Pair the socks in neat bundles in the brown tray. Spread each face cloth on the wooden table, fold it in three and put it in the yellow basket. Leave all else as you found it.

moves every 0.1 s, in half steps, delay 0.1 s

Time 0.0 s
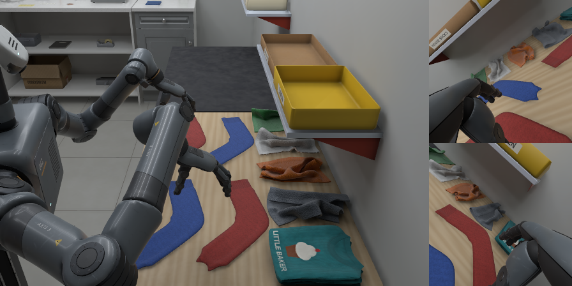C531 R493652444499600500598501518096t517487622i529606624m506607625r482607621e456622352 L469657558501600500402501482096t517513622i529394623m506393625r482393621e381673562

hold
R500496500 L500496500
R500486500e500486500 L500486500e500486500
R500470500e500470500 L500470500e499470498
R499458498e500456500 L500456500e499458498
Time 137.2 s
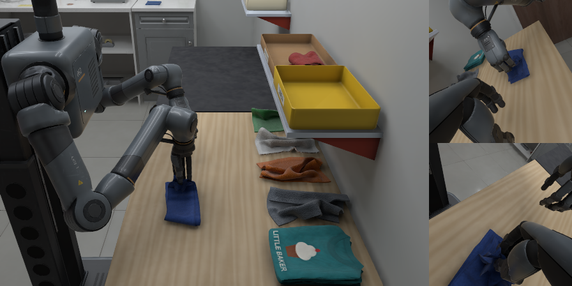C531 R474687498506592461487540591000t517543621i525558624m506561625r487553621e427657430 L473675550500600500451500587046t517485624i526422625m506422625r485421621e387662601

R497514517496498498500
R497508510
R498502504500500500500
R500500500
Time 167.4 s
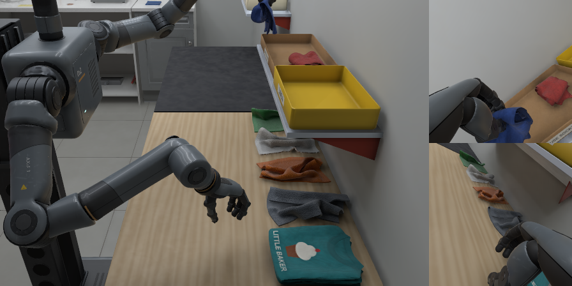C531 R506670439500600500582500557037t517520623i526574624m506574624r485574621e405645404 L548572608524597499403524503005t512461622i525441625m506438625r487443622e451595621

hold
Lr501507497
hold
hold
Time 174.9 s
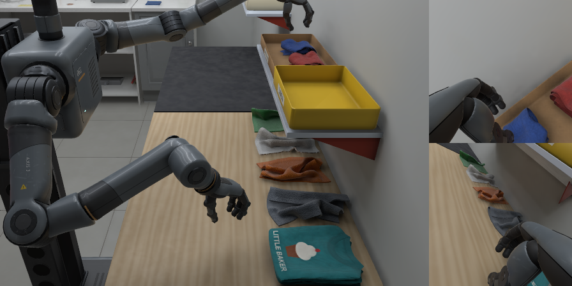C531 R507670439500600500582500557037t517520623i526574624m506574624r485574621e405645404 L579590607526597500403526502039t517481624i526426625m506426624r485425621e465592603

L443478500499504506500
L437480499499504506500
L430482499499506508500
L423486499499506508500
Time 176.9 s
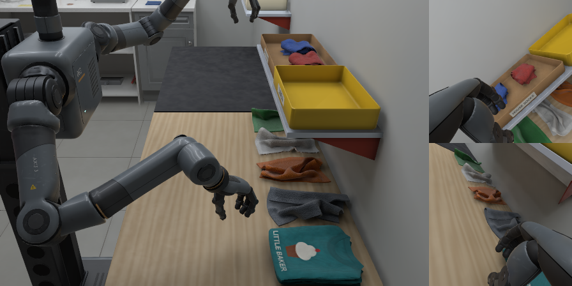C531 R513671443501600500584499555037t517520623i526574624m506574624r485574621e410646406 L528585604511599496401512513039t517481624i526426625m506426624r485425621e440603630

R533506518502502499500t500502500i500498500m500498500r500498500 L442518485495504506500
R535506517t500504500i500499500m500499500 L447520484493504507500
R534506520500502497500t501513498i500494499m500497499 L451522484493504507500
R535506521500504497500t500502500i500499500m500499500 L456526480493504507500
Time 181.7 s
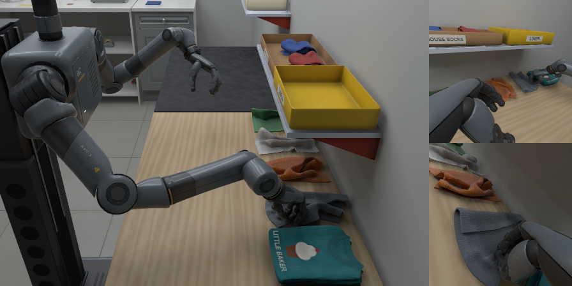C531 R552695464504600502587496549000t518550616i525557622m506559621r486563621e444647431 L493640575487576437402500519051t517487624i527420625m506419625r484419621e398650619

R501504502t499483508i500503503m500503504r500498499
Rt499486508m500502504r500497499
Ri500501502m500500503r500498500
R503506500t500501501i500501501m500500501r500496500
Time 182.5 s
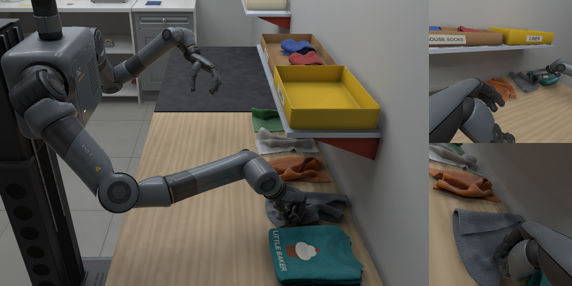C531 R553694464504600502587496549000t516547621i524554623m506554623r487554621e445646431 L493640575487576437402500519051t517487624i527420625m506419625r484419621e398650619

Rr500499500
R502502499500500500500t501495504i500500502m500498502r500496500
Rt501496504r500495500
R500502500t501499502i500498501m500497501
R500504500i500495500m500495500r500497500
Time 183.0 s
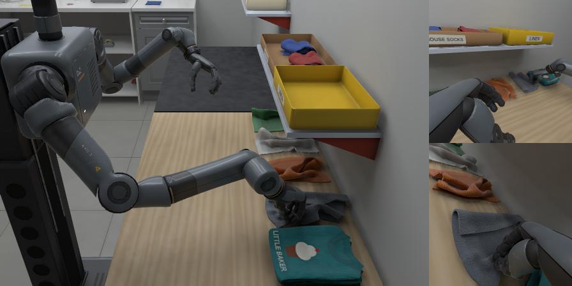C531 R553694464504600502587495548000t516544624i524554625m506554625r487550621e445646431 L493640575487576437402500519051t517487624i527420625m506419625r484419621e398650619

Rm500494499
Rt501504499i500495499m500496499
Rt503520493i499490496m500495497
R500504500t505534485i499482492m500491495
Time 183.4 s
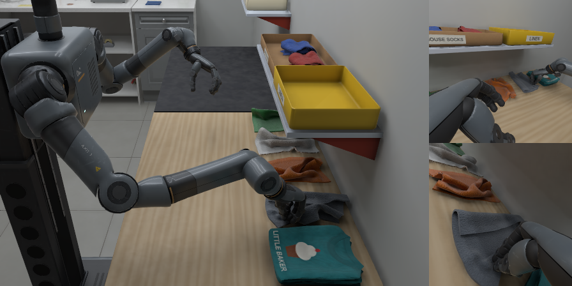C531 R553694464504600502587495548000t516542625i524551625m506550625r487547621e445646431 L493640575487576437402500519051t517487624i527420625m506419625r484419621e398650619

R500500500498498501500t507541478i498478488m500489493
R497492500498496501500i498480490
R497484500501492502500t506527487i499485492m500492495r500503500
R497476500501490502500t504509496i499493497m500495497
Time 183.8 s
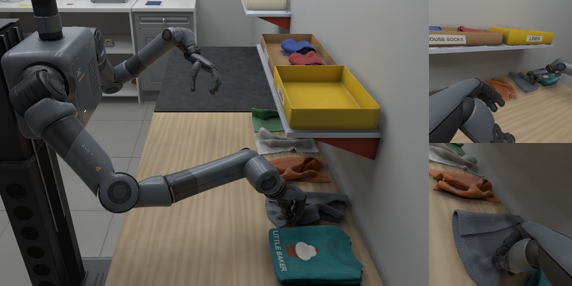C531 R553693464504600501586496550000t514548623i524552625m506553626r487547621e445645431 L493640575487576437402500519051t517487624i527420625m506419625r484419621e398650619

R497474502500488500500t502490500i500504499m500504499r499510501
R497478502500486500500t502494500i500500499m500499499r500503500
R497486502498486501500t501491501i500505500m500505500r499507500
R497492500500486503500t501488500i501509500m500509500r499508499
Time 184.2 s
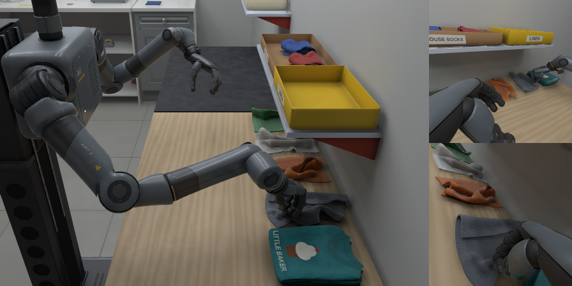C531 R552688465503600502581496558000t516541623i524554624m506554625r487554621e446643429 L493640575487576437402500519051t517487624i527420625m506419625r484419621e398650619

R496498501501484502500i501510500m500510500
R496498501500480500500t500499500i500501500m500501500r500501500
R494500502498478501500t500497500i500503500m500502500r500503500
R494500502498478501500t500495500i500505500m500505500r499506500
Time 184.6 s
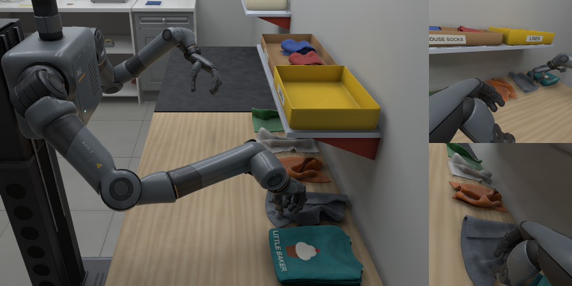C531 R551687465502600502573497568012t517533624i525561625m506561625r486560621e448641429 L493640575487576437402500519051t517487624i527420625m506419625r484419621e398650619

R494500502500478500500
R494500502500476500500t500498500i500501500m500502500r500502500
R495500504500474500500t500495500i500504500m500504500r500504500
R494500505498474501500
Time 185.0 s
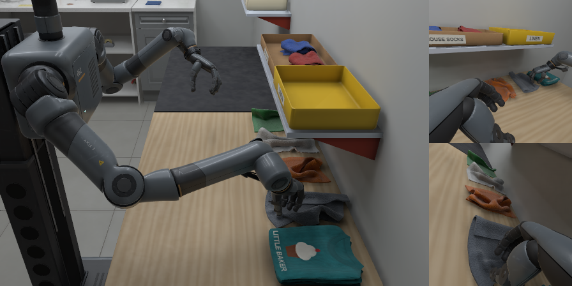C531 R550688465502600502562498579022t517528623i525566625m506566625r486566621e450639429 L493640575487576437402500519051t517487624i527420625m506419625r484419621e398650619

R494500505500474503500
R494500502500474500500i500502500m500502500r500502500
R494500502500476500500t500496500i500503500m500504500r500504500
R496500501498476501500i500503500
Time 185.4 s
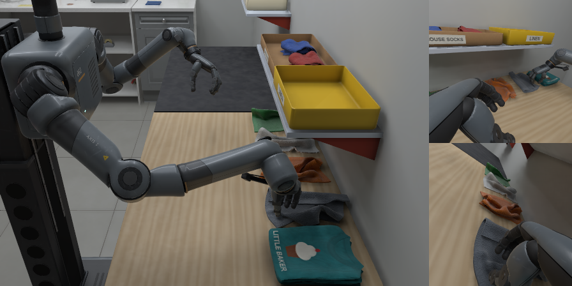C531 R549688466501600502545498589030t517524623i526570625m506570625r485570621e453636431 L493640575487576437402500519051t517487624i527420625m506419625r484419621e398650619

R497500502498476501500
R497500502500478500500t500498500i500502500m500502500r500502500
R497502502500482500500t500497500i500503500m500503500r500503500
R498502501500484500500
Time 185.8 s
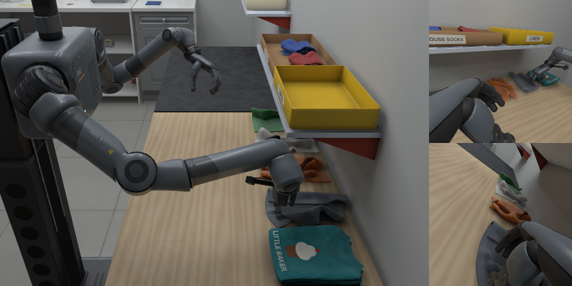C531 R548688466500600501529498596036t517520623i526573625m506573625r485573621e457633433 L493640575487576437402500519051t517487624i527420625m506419625r484419621e398650619

R500506500500484500500
R500510500500486500500i500501500
R500516500500486500500
R500520500500488500500t500499500i500501500r500501500
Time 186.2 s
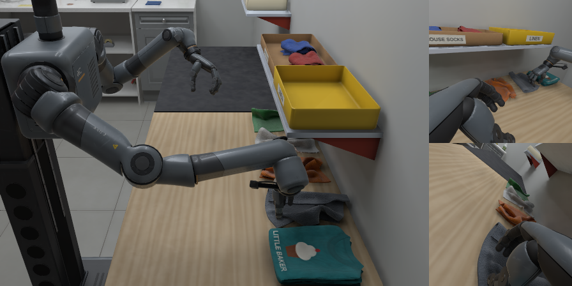C531 R548690467500600502516498599041t517518623i526575625m506576625r485576621e461629438 L493640575487576437402500519051t517487624i527420625m506419625r484419621e398650619

R500516500500492500500
R499512498498494501500
hold
R500502500
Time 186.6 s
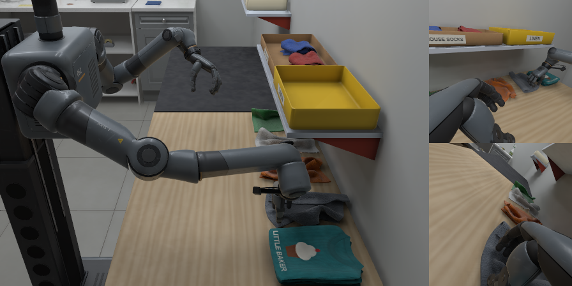C531 R548693467500600501510499599042t516517623i526576625m506576625r485577621e463627441 L493640575487576437402500519051t517487624i527420625m506419625r484419621e398650619

hold
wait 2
R500502500
R500504500
R500506500
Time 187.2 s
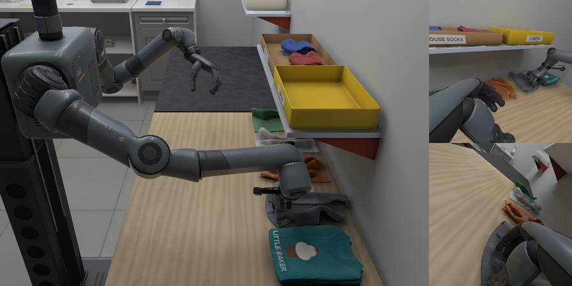C531 R548693467500600501510499599042t516517623i526576625m506576625r485577621e463627441 L493640575487576437402500519051t517487624i527420625m506419625r484419621e398650619

R500506500
R500506500
R500506500
R500508500
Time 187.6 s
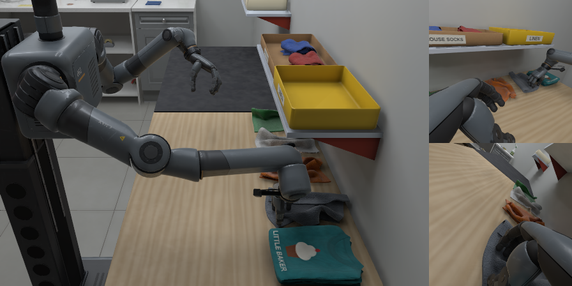C531 R548694467500600501510499599042t517517623i526576625m506576625r485577621e464627442 L493640575487576437402500519051t517487624i527420625m506419625r484419621e398650619

R500508500m500501500
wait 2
R499508498
hold
Rt500500501
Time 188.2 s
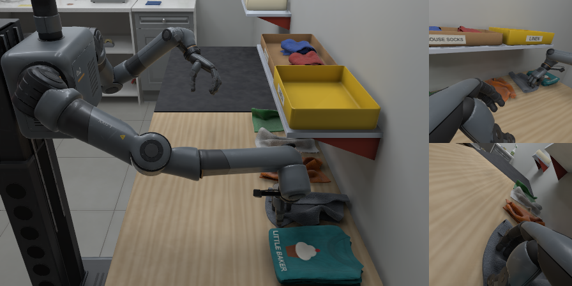C531 R548695467500600501510499599042t517517624i526576625m506576624r485577621e464626443 L493640575487576437402500519051t517487624i527420625m506419625r484419621e398650619

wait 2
R500508500t500505499i500498500m500499500r500496500
R498508501t501516497i499492499m500496499r501494500
R500508503t502528493i499485497m500492498
Rt504536487i498479495m500488497r500496500
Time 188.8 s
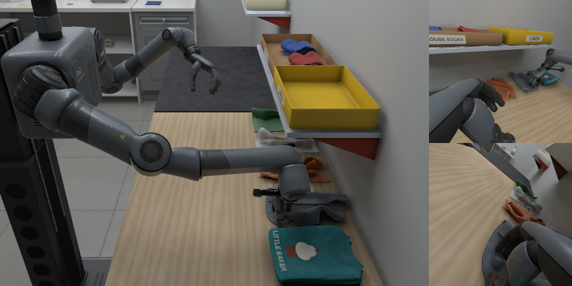C531 R548695467500600501510499599024t517531621i526569624m506572623r485572621e464627443 L493640575487576437402500519051t517487624i527420625m506419625r484419621e398650619

R498506501t503528489i499482495m500489498r500495500
R498506501t501512495i499490497m500492499r501494500
Rt501506498i499492498r501494500
R500506503t500501501i500494500m500497501r501494500
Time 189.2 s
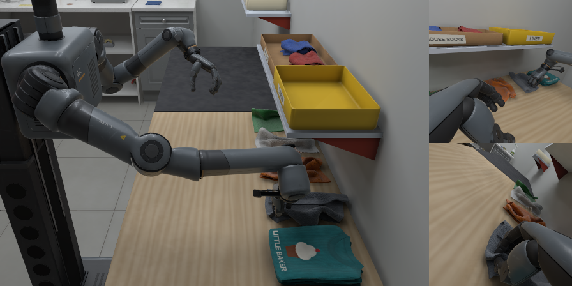C531 R548695468500600501510499599002t519545618i525562622m506564622r486565621e464627443 L493640575487576437402500519051t517487624i527420625m506419625r484419621e398650619

Rt500500501i500495500
R500506503t500498502i500496500r500496500
R501508502t500502500i500496499m500498500r500497500
R501508502t500501501i500497500r500497500
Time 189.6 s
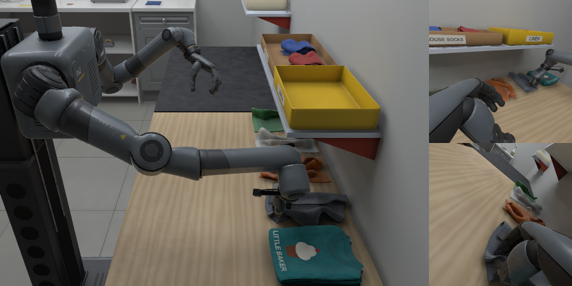C531 R548695468500600501510499599003t518541620i525560623m506561623r486561621e464627443 L493640575487576437402500519051t517487624i527420625m506419625r484419621e398650619

R500508503t501508497i499493498m500497499
R500508503t502515494i499490497m500495499r500498500
R500508503t503524489i499485494m500492498
Rt503525487i499483493m500492497
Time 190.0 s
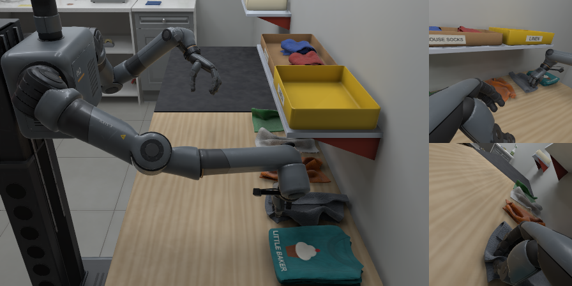C531 R548695468500600501510499599001t518542620i525559623m506560623r486558621e464627444 L493640575487576437402500519051t517487624i527420625m506419625r484419621e398650619

R500508503t504526487i499482493m500491497r500498500
R500508503t504526486r500498500
R501508504t504527486i498481492m500491497r500498500
R501508504m500490496r500498500
Rt504528485i498480492r500498500
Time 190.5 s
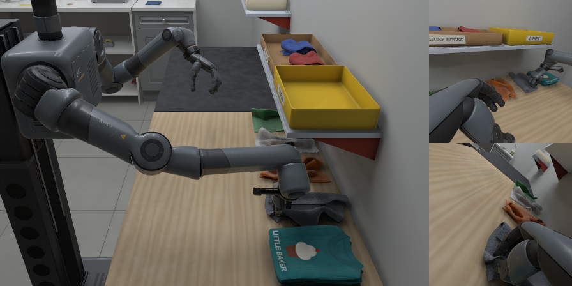C531 R548695469500600501510499599000t518542621i525559624m506558623r487556621e464626444 L493640575487576437402500519051t517487624i527420625m506419625r484419621e398650619

R500508503
hold
R498508501t504529485i498480491m500490496r500499500
hold
Rt504529484i498479491r500499500
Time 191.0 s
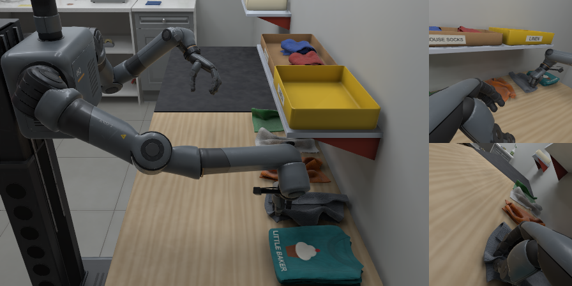C531 R548695469500600501510499599000t518542621i525558624m506558624r487554621e464627444 L493640575487576437402500519051t517487624i527420625m506419625r484419621e398650619

Rm500489495r500499500
Rt504530484
Rr500499500
R497496502
R488486504500504500500r500499500
R475472506498508501500i498478490
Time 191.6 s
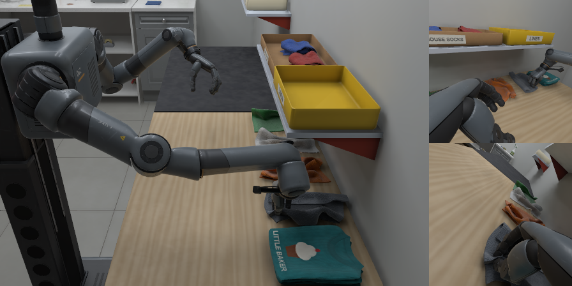C531 R548694470500600501510499599000t518543621i525558625m506558624r487553621e464627443 L493640575487576437402500519051t517487624i527420625m506419625r484419621e398650619

R458454511498510501500r500499500
R446446514500514500500m500488495
R440448519500516500500
R436454521500518500500
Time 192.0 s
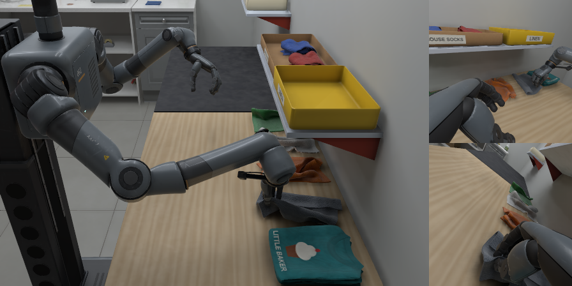C531 R539685472500600500520500598000t517543621i525558625m506558624r487552621e453637431 L493640575487576437402500519051t517487624i527420625m506419625r484419621e398650619

R435458523501518502500
R435458523501518502500t505531483
R437456519501518502500i498478490
R441452513500518500500
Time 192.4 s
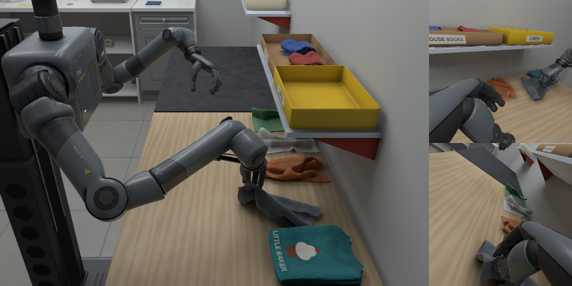C531 R523674477500600500535500594000t517543622i525558625m506558625r487552621e438644420 L493640575487576437402500520051t517487624i527420625m506419625r484419621e398650619

R445448510500516500500r500499500
R449446508501514502500
R449442505501514502500
R451438504500514500500
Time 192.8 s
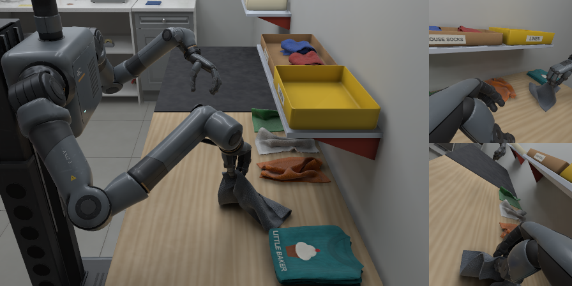C531 R513664479500600501544500590000t517543622i524558625m506558625r487552621e433645416 L493640575487576437402500519051t517487624i527420625m506419625r484419621e398650619

R454434504500514500500
R455434503500514503500
R460434502500514503500
R467432502500512500500i498478490
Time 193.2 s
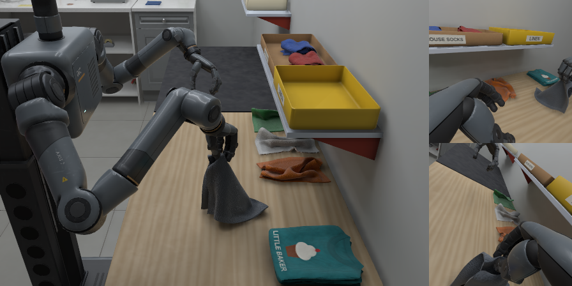C531 R503650479500600500554500584000t517543622i524558625m506558625r487551621e429644412 L493640575487576437402500519051t517487624i527420625m506419625r484419621e398650619

R471430501500512500500
R473428500501512502500
R476426498501512502500
R478428496500512500500i498478490
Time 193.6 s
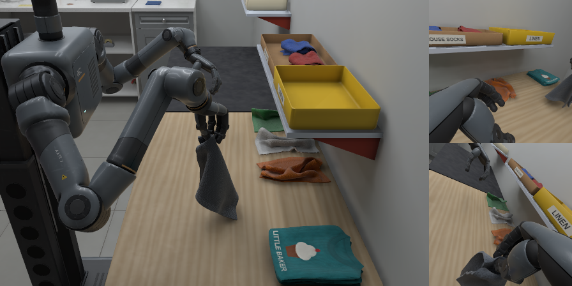C531 R497632479500600501562499578000t516543622i524558625m506558625r487551621e433639410 L493640575487576437402500519051t517487624i527420625m506419625r484419621e398650619

R481426494498512501500
R483424493498512501500e529450482
R485424493500512500500e526438474
R487430492500510500500e519432471
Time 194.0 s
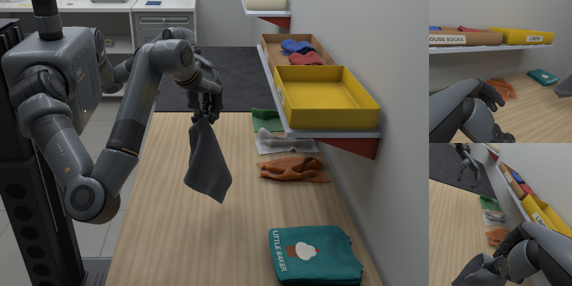C531 R493618478500600500568500573000t516543622i524557625m506558625r487551621e437633409 L493640575487576437402500519051t517487624i527420625m506419625r484419621e398650619

R493444493501506502500e512448479
R496464495500504500500e507468490
R499486498500502500500
hold
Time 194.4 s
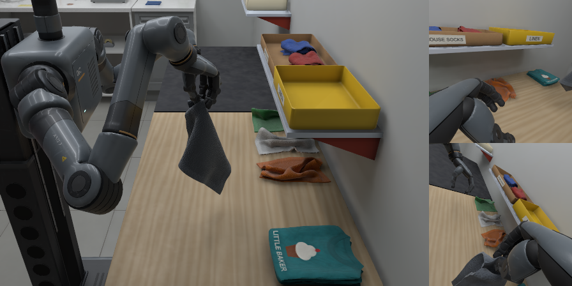C531 R492608477500600500571500570000t516543622i524557625m506558625r487551621e440622404 L493640575487576437402500519051t517487624i527420625m506419625r484419621e398650619

hold
hold
hold
hold
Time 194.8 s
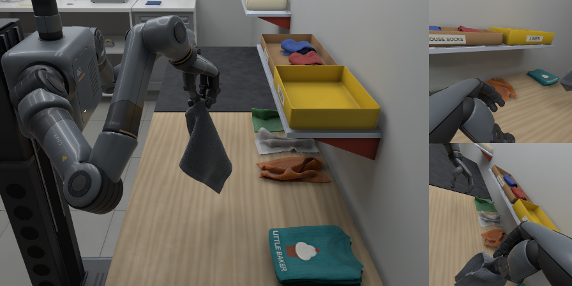C531 R492608477500600500572500570000t516543622i524557625m506558625r487551621e440622404 L493640575487576437402500519051t517487624i527420625m506419625r484419621e398650619

hold
hold
hold
hold
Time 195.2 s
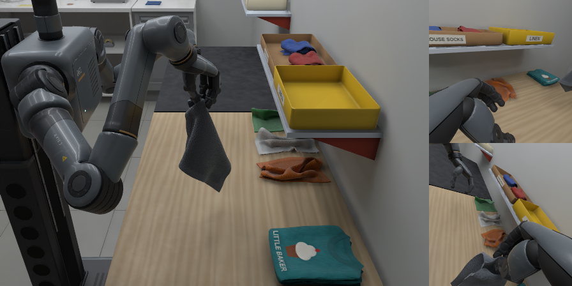C531 R492608477500600500572500570000t516543622i524557625m506558625r487551621e440622404 L493640575487576437402500519051t517487624i527420625m506419625r484419621e398650619

hold
hold
hold
hold
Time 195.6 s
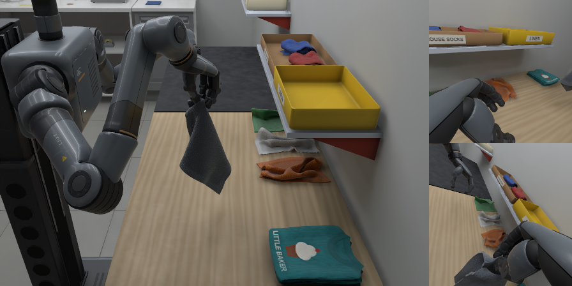C531 R492608477500600500572500570000t516543622i524557625m506558625r487551621e440622404 L493640575487576437402500519051t517487624i527420625m506419625r484419621e398650619

hold
hold
hold
hold
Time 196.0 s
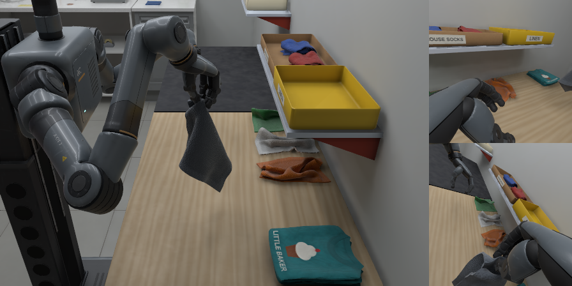C531 R492608477500600500571500570000t516543622i524557625m506558625r487551621e440622404 L493640575487576437402500519051t517487624i527420625m506419625r484419621e398650619

hold
hold
hold
hold
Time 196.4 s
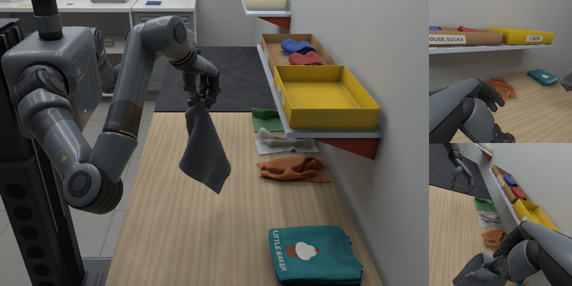C531 R492608477500600500571500570000t516543622i524557625m506558625r487551621e440622404 L493640575487576437402500519051t517487624i527420625m506419625r484419621e398650619

hold
hold
hold
hold
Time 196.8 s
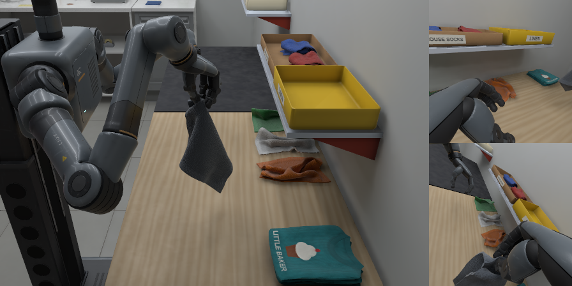C531 R492608477500600500571500570000t516543622i524557625m506558625r487551621e440622404 L493640575487576437402500519051t517487624i527420625m506419625r484419621e398650619

hold
hold
hold
hold
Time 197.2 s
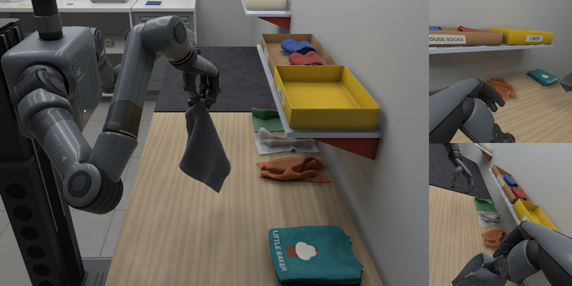C531 R492608477500600500572500570000t516543622i524557625m506558625r487551621e440622404 L493640575487576437402500519051t517487624i527420625m506419625r484419621e398650619

hold
hold
hold
hold
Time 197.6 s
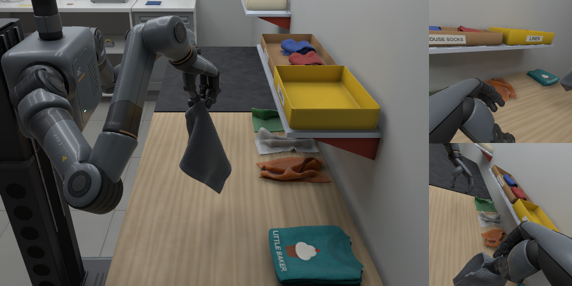C531 R492608477500600500572500570000t516543622i524557625m506558625r487551621e440622404 L493640575487576437402500519051t517487624i527420625m506419625r484419621e398650619

hold
hold
hold
hold
